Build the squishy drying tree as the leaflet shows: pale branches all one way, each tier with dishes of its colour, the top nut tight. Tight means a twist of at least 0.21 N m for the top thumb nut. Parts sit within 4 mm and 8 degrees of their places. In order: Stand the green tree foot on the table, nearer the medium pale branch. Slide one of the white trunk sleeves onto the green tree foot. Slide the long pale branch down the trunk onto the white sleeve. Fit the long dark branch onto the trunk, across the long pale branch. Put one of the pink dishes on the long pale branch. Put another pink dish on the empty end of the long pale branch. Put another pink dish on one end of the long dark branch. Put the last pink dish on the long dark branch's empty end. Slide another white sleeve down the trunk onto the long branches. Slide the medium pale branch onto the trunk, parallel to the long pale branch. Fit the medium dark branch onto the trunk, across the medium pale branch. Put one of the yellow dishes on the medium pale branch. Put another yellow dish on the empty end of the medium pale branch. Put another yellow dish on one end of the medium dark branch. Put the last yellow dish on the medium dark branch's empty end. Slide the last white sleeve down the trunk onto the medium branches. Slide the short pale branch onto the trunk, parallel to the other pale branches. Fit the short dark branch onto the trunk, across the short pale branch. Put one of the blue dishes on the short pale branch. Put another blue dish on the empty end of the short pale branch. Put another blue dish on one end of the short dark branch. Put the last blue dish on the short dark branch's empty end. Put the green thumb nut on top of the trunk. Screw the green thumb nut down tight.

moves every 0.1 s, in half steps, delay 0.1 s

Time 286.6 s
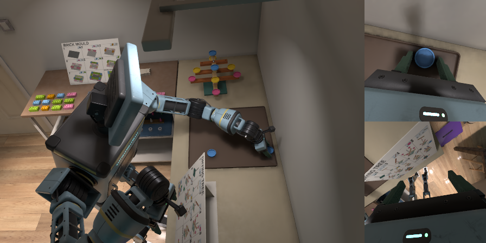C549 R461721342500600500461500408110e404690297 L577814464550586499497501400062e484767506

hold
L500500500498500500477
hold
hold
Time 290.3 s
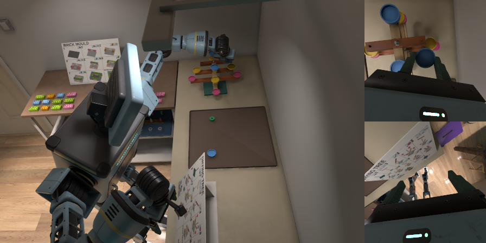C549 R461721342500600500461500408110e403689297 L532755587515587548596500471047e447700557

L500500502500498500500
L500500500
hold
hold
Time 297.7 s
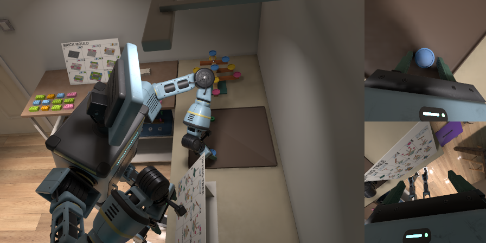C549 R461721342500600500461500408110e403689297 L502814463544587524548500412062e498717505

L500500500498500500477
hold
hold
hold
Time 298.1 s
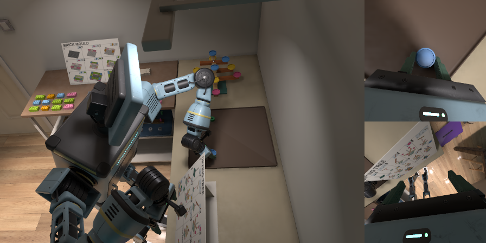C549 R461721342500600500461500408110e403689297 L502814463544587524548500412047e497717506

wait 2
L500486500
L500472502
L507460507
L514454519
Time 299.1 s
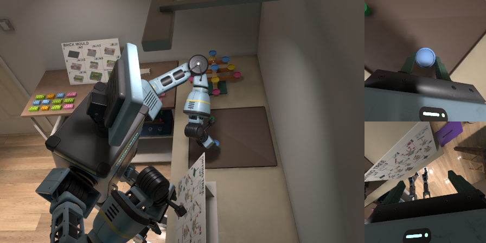C549 R461721342500600500461500408110e403689297 L508800472543587523548500412046e490707521

L530458596500498502500
L523462599500500502500
L516470593500500502500
L508476583500500502500
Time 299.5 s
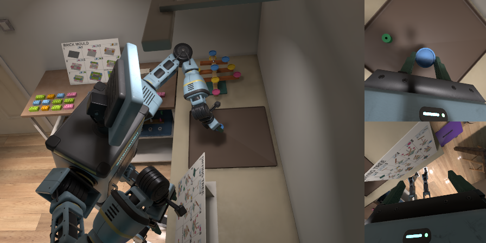C549 R461721342500600500461500408110e403689297 L515791493540589522549500413046e469710547

L502478582e390630557
L498478591e389622537
L491478604502498500500
L484476607
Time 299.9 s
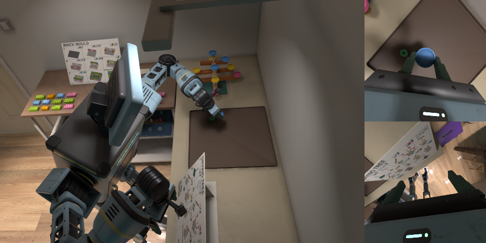C549 R461721342500600500461500408110e403690297 L515785512540589521549499413046e445736560

L476478609
L472476609
L468474606502500498500
L465472603
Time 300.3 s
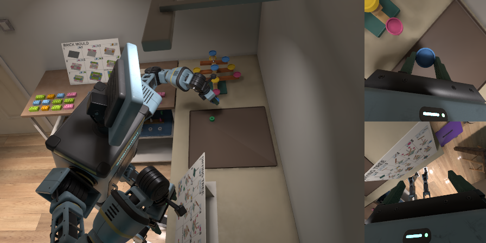C549 R461721342500600500461500408110e403689297 L510780535540589521549499413046e424752560

L461470602502500498500
L459468600
L460464598502500498500
L460460596
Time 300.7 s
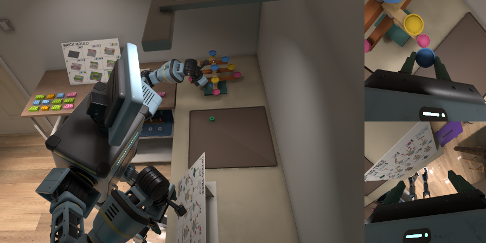C549 R461721342500600500461500408110e403689297 L502774558541589522549499413046e410757558

L461456592502502498500
L462452586503502496500
L466450579
L472454566
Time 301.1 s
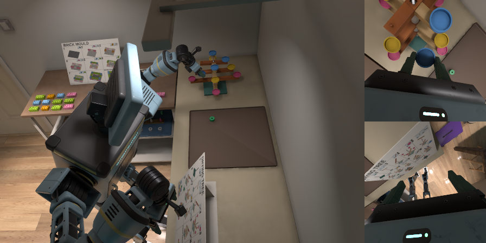C549 R461721342500600500461500408110e403689297 L493764578543587523547499412046e404756557

L481462551502500498500
L486472538
L491480523
L496490511
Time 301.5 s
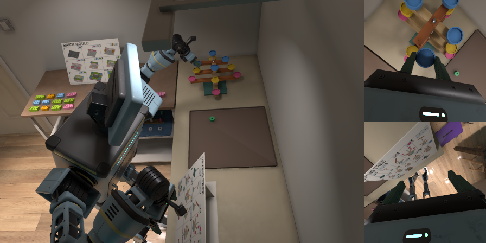C549 R461721342500600500461500408110e403689297 L488756589544587523547500412046e404753559

L499496504
hold
hold
L500500500
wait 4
L508500510
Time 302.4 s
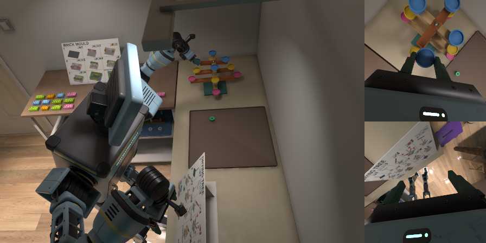C549 R461721342500600500461500408110e403689297 L488754591544587524547500412046e404753559

L518500520
L531500531
L536500536
L529504530
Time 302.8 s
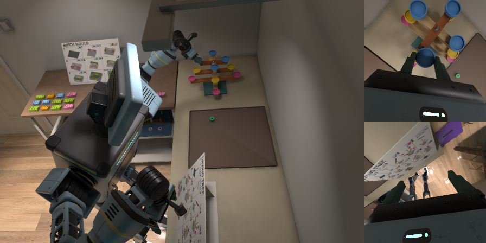C549 R461721342500600500461500408110e403689297 L491754595544587523547500412046e407751560

L516510520
L507512507
L502512502
L500514500
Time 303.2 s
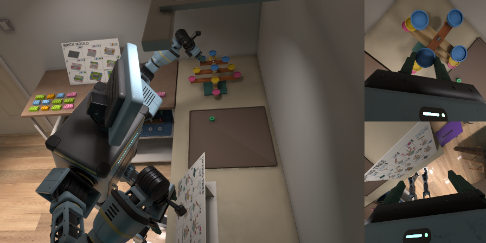C549 R461721342500600500461500408110e403689297 L496756599544587523547500412046e411749561

L500514500
L498514500
L498514500
L498514500
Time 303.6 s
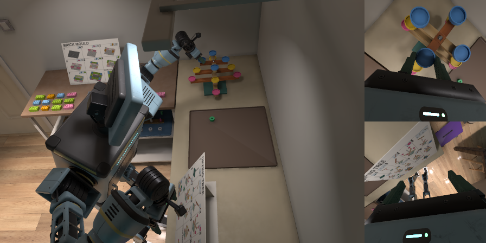C549 R461721342500600500461500408110e403689297 L496759599544587524547500412046e410750561

L500512500
L500508500
hold
hold
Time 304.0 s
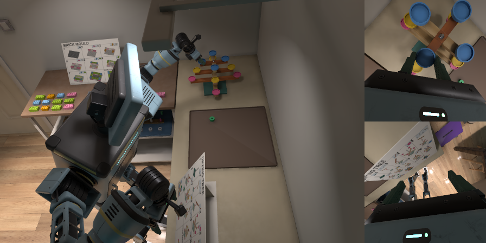C549 R461721342500600500461500408110e403689297 L496762600544587524547500412046e409751560

hold
L500498500
L500496500500500500516
hold
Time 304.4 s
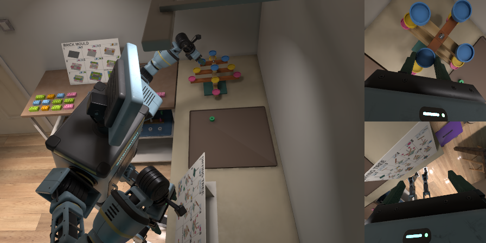C549 R461721342500600500461500408110e403689297 L495761599544586524547500412049e409751560

hold
hold
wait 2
L495488497
L487474491
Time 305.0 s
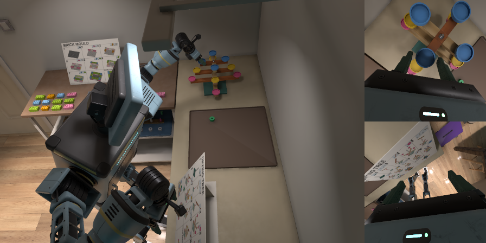C549 R461721342500600500461500408110e403689297 L495761599544587524547500412062e409751560

L480464478500502500500
L475464462500508502500
L484486436500520502500
L495518413498530502500
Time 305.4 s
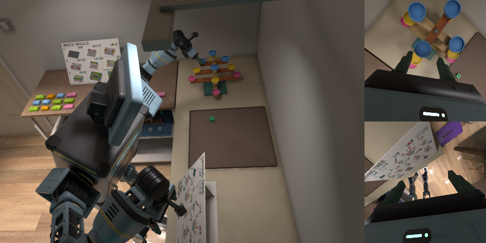C549 R461721342500600500461500408110e403689297 L491754593545587522543500410062e407750560

L505544403498534500500
L514556401498536500482
L518564402498536502500
L519566404498536500500
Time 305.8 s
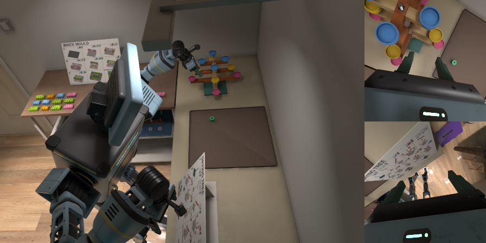C549 R461721342500600500461500408110e403689297 L493763572548587510519500402048e402756557

L521568406498536500500
L521568408498536500500
L522570411498534500500
L522570411498534498500
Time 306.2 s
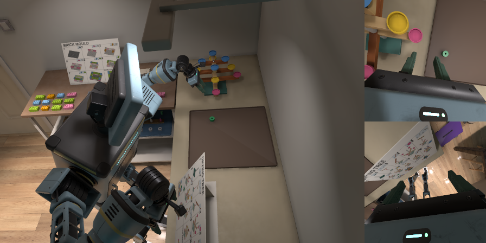C549 R461721342500600500461500408110e403689297 L497778552549587497493500400044e400761554

L522568413500534498500
L521564417500530500500
L519556426498526500500
L515546438498522500500
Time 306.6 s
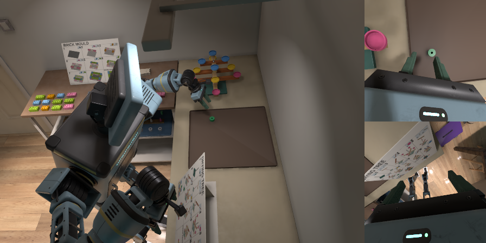C549 R461721342500600500461500408110e403689297 L502793534547587486470500405044e402765552

L510534453498516500500
L509524467500510498500
L504514482500506500500
L502506492
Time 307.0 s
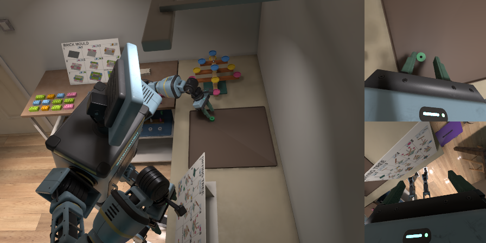C549 R461721342500600500461500408110e403689297 L505800524546587480460500408044e405767552

hold
L500500500
hold
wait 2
L502510509
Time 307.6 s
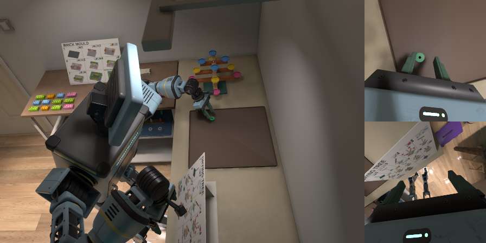C549 R461721342500600500461500408110e403689297 L505800524545587480459500409044e406767552

L505522515
L503542513
L501556506
L500552502
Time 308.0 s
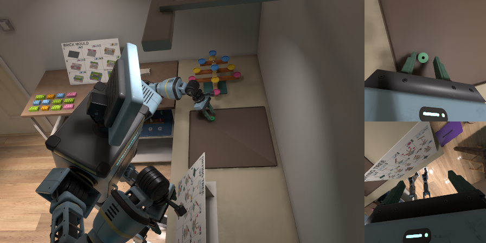C549 R461721342500600500461500408110e403689297 L505807526545587480459500409044e405768551

L500536500
L500520500
L500510500
hold
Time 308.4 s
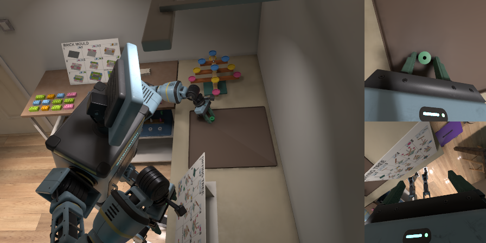C549 R461721342500600500461500408110e403689297 L505814526545587480459500409044e404770550

L500500500
L500500500500500500477
hold
hold
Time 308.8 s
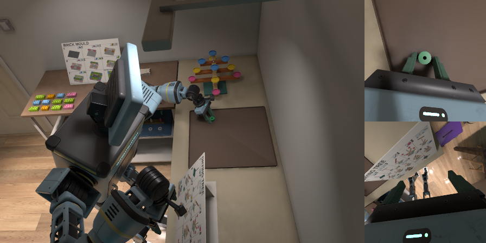C549 R461721342500600500461500408110e403689297 L506814526545587480460500409035e404770549

hold
hold
L500500500500500500492
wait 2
L500486500
L500468502
